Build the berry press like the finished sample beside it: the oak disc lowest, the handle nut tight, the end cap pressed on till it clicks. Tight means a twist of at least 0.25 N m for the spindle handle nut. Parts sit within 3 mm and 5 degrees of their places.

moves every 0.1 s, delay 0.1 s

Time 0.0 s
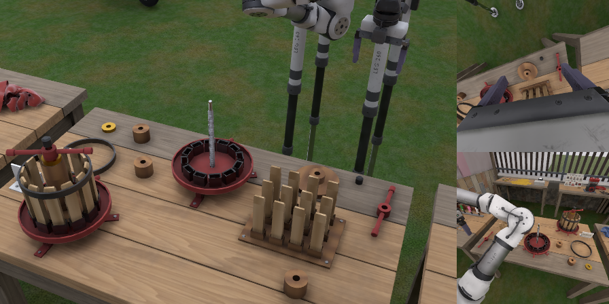C538 R603669561499600500586501449110e524634595

hold
R500497500
R500490500e500491500
R500482500e500482500
R500475500e500476500
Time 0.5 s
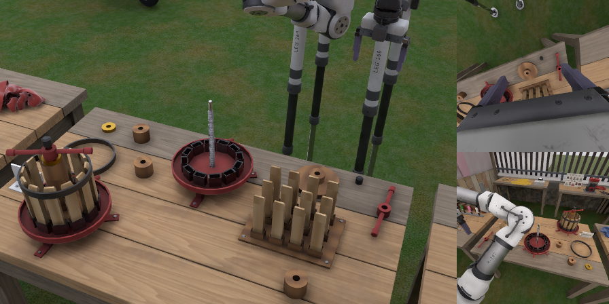C538 R603666561499600500586501449110e524632595

R500474500e501476500
R500476500e500477500
R500481500e499479500
R500489500e498485500
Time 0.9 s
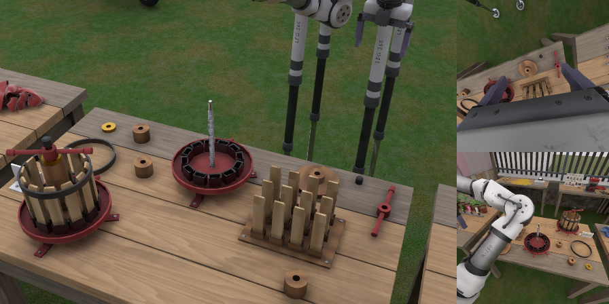C538 R603656561499600500586501449110e524623595

hold
hold
hold
hold
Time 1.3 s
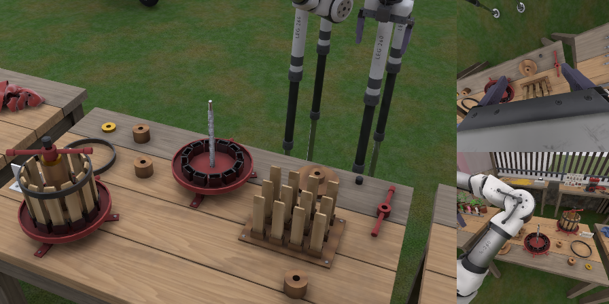C538 R603655561499600500586501449110e524619595

hold
B503502495
B511507483
B523513466
B535519451
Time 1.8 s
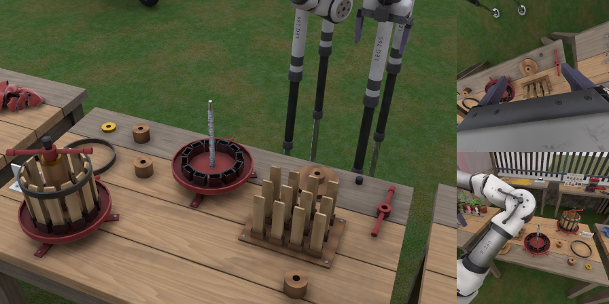C538 R601654560499600500585501447110e522619595

B543523439
B547526433
B548526431
B545525435
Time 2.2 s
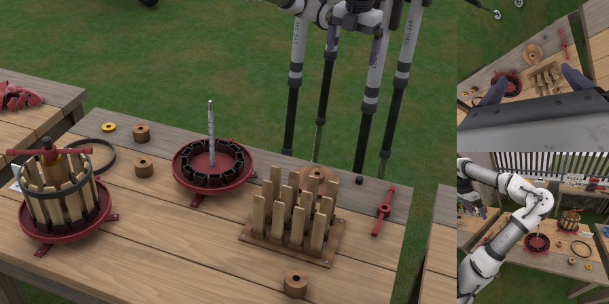C538 R577654545499600500575501434110e505619593

B539521443
B530517455
B519511471
hold
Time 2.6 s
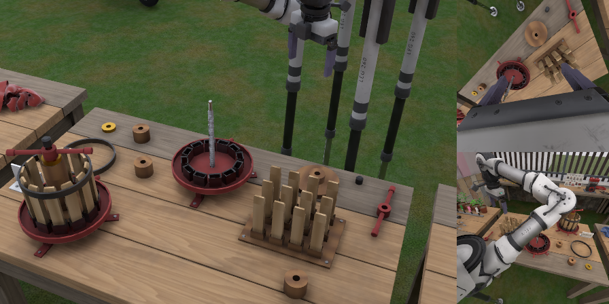C538 R551655535500600501563501423110e488619594

hold
hold
hold
hold
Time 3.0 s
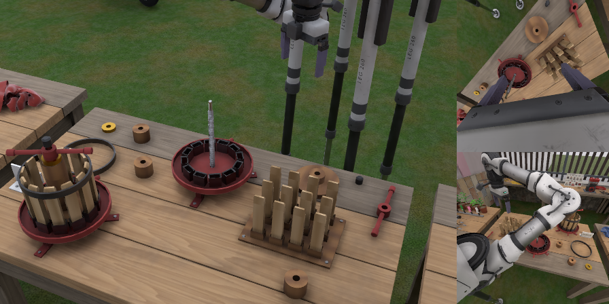C538 R548654534500600500562501421110e486619595

hold
hold
R502506501501502499460
R503516501503504497500
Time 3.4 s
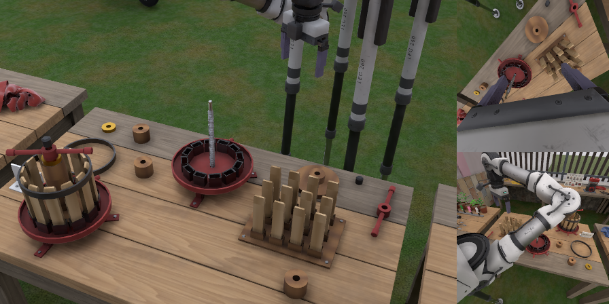C538 R548654534499600501562501421110e486619595

R506531502505508493500
R509543503506512490500
R512555504507516486500
R514562504508518484500
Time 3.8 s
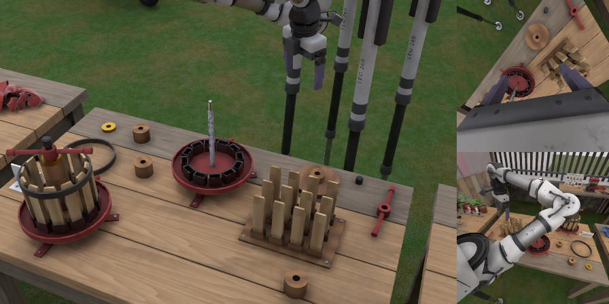C538 R550666535508599506553501415097e483625594

R515565504507519483500
R515565503506519483500e486548513
R515565502505519482500e488552517
R515564502503519482500e490556522
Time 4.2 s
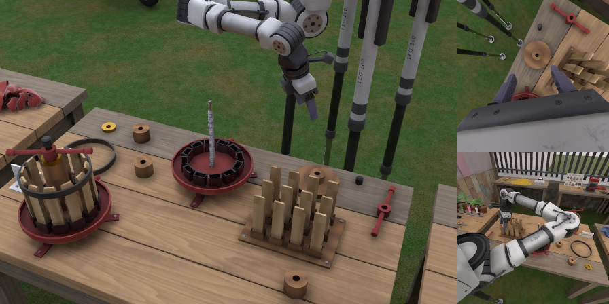C538 R557692537533594511529501404070e477644597

R515564501502518482500e493560527
R514563501501518482500e497559532
R512558500500517484500
R510549500499515487500
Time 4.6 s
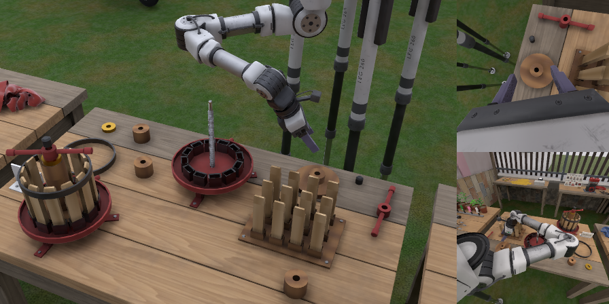C538 R563719537559581503503501400070e474668608

R507534500499510491500
R504521500499506494500
R502510499499503497500
hold
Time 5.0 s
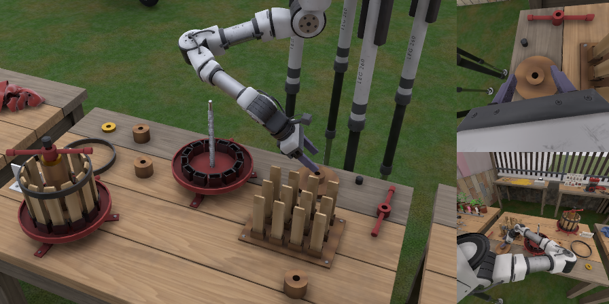C538 R567734537570571492488501401070e476683617

R500500500
hold
hold
R503506500
R507513500
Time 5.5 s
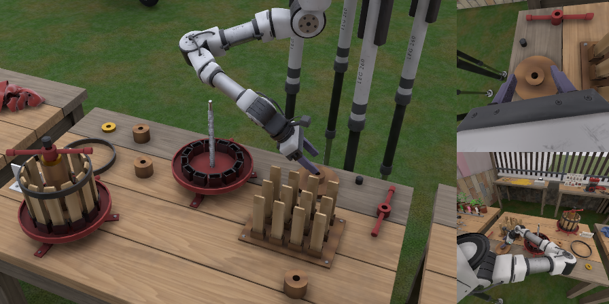C538 R567735537570571491486501401070e476683618

R509522500
R507526500
R504525500
R502519499
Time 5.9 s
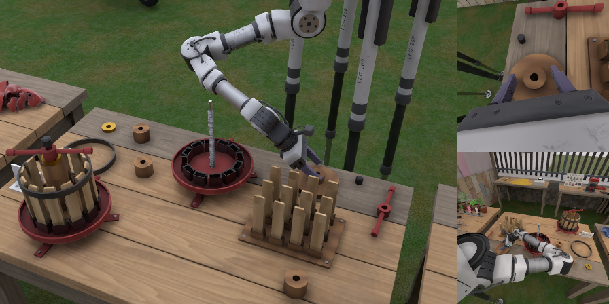C538 R570744537570571491487501401070e477687616

R500510499
R500504500
hold
hold
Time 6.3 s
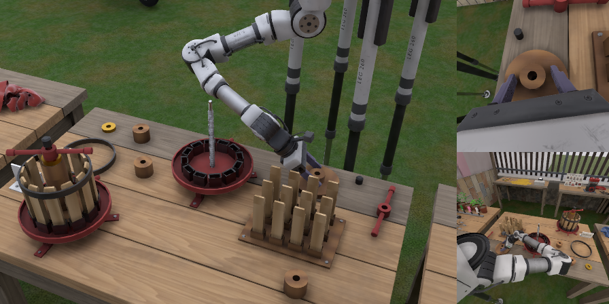C538 R570748537570571491487501401070e478690615

hold
R500500500500500500460
R500500500500500500460
R500500500500500500460
R500500500500500500460
R500500500500500500460
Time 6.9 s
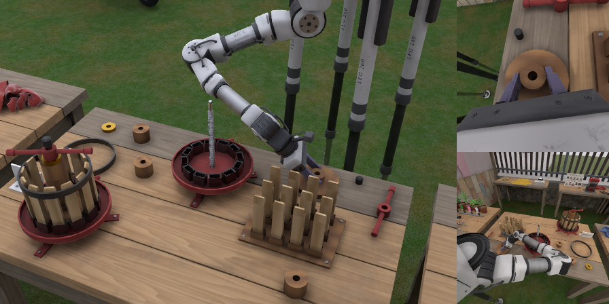C538 R570748537570571491486501401045e478690615

R500499500500500500490
R500495500500500500490
R500488500500500500490
R496476503
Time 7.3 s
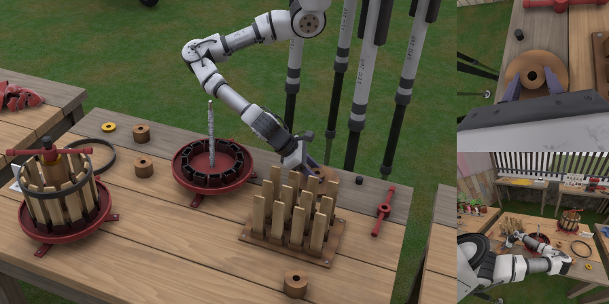C538 R570747537570571491486501401045e478689615

R490461508
R480456517e493478529
R468461528e496480547
R459469535
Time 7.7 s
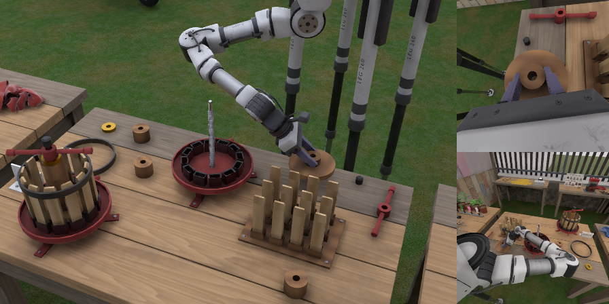C538 R564732542570571491486500401045e476682621

R455472538
R454474539
R454474539
R454475539
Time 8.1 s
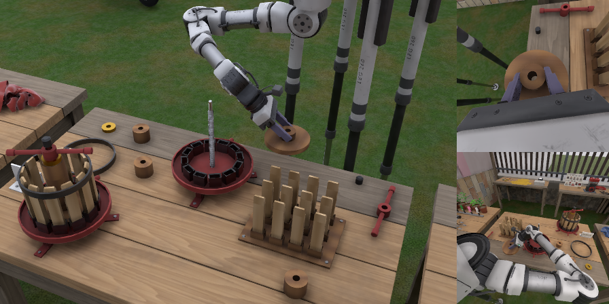C538 R546721557570571490486500401045e478674646

R453475540
R453475540
R453474539
R454474539
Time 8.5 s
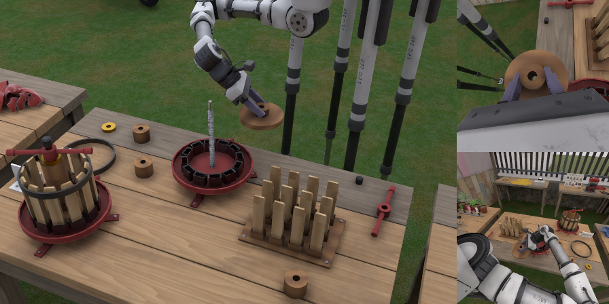C538 R527710573570571491486500401045e486668667

R453474539
R455475538
R457477536e515486519
R465481529e510488512
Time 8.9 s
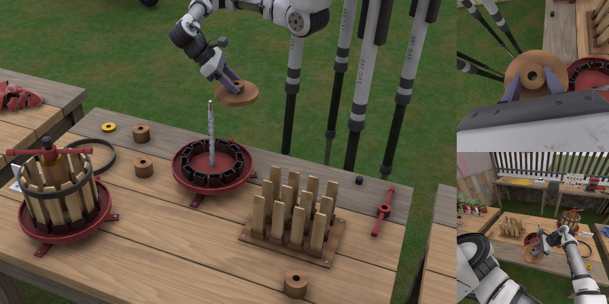C538 R509700589570571491486500401045e494662680

R475487520500500500500e506491507
R486493511
hold
hold
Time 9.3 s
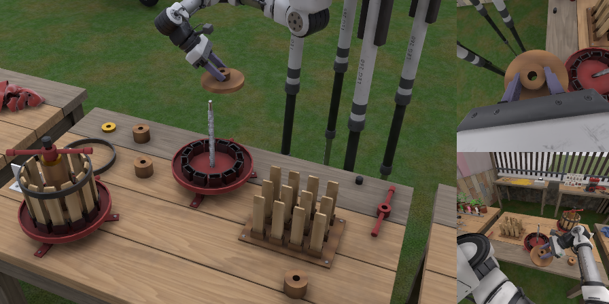C538 R500695596570571490486500401045e497658683

hold
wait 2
R498495493
R497489485
R496480470
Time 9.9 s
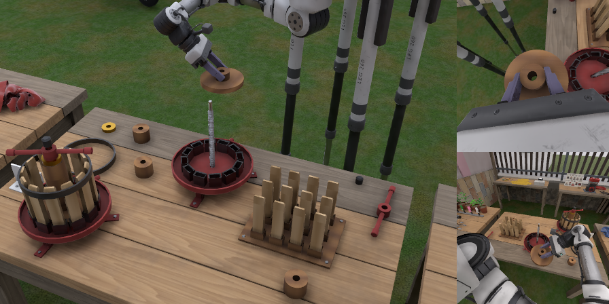C538 R499694595570571491486500401045e497658683

R494472458
R493466449
R492463446e473476454
R493462444e476473450
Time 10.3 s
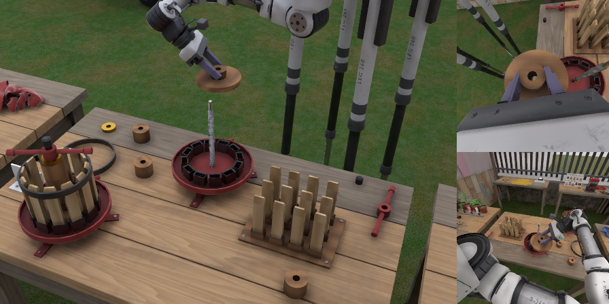C538 R497682577570571491487501401045e487653670

R493464443
R492473441
R492484441
R494501454
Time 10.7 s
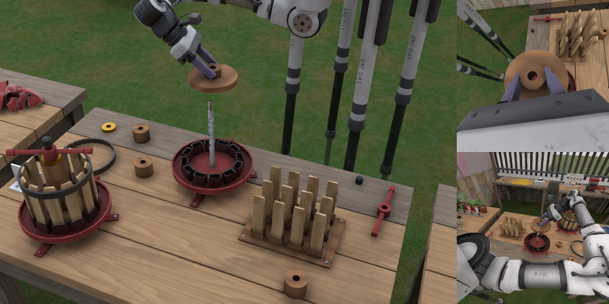C538 R494669553570571491487501401045e478643647

R496516471
R497524487e497509491
R499524496
R500522500
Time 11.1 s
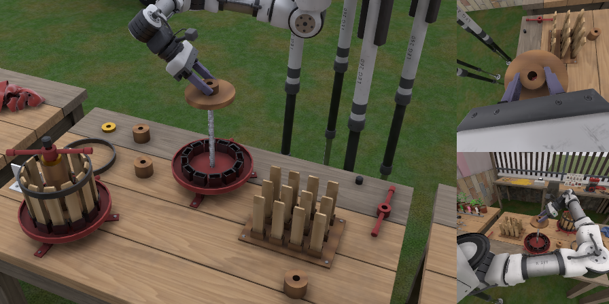C538 R492675542570571491486501401045e474645634

R500521501
R500521501
R500522500
R500529500
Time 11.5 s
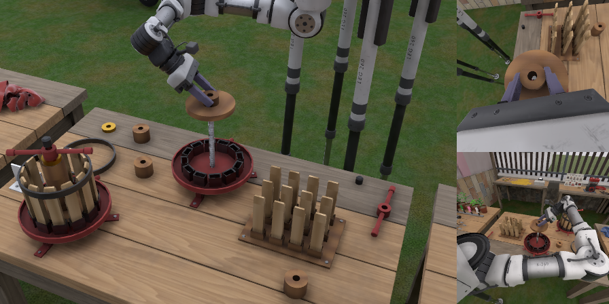C538 R492684543570571491486500401045e474649635

R500538500
R500545500e499521500
R500549500e500521500
R500550500e500522498
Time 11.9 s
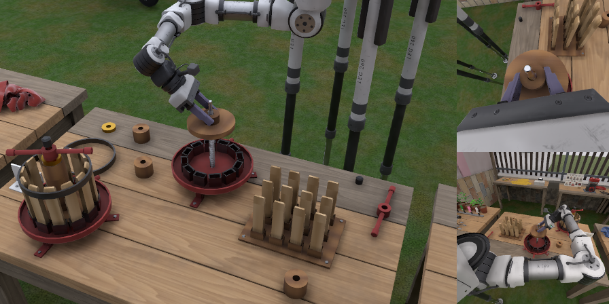C538 R492701542570570491486501401045e474657635

R501551500
R500550500
R500550501
R500543500
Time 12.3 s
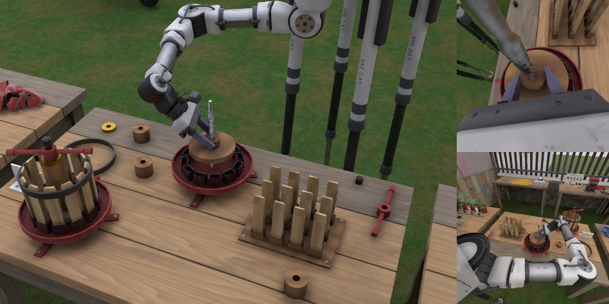C538 R493722542570570491486500401045e474667635

R500534500
R500523500
R500515501
R500507501
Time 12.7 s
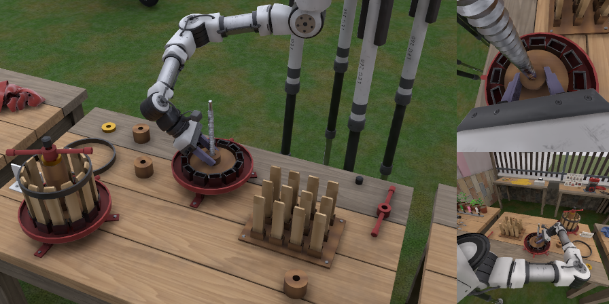C538 R493735542570570491486500401045e475675633

hold
hold
R500500500
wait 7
R500500500500500500532
hold
hold
hold
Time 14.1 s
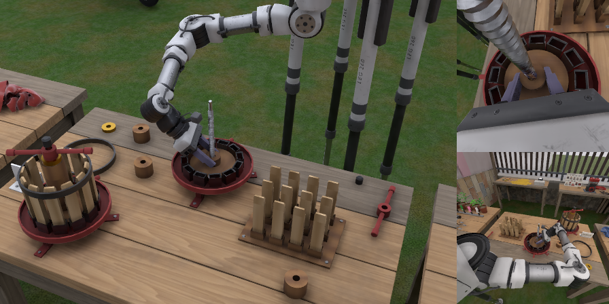C538 R493736542570570490486500401048e475676633

hold
hold
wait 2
R495494501
R489486503
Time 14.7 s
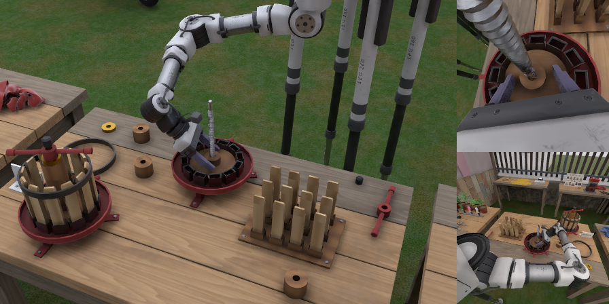C538 R493736542570570490486500401077e475676633

R476474507500501500500
R465468514500503500500
R456477526500507500500
R452494538500511500500
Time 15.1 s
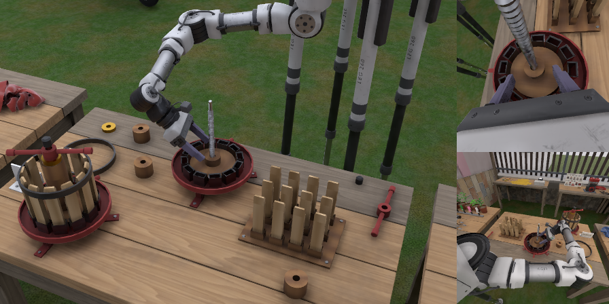C538 R484726545570570489484500401077e475671635

R451506545500513500500
R451511546500513500500
R451512546500513500500e507503522
R451513546500514500500e506501518
